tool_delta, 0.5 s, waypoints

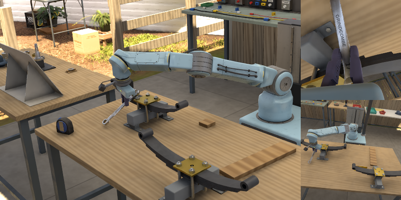R -165 726 1819, -2 99 15, -46 -14 88, 18. Camera 824, -3 37 93, 100 7 0

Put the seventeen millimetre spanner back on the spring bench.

R476511438516563498482
